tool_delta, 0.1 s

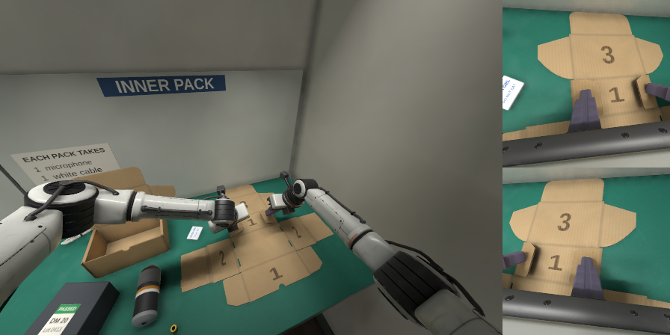R 76 557 514, -37 84 39, 91 24 35, 0. L -71 556 457, 2 84 54, 91 -24 34, 0. Base. Camera 589, 0 53 85, 100 0 0

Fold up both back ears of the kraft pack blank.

R518525467490500494501 L518475469509500505501 B500500500
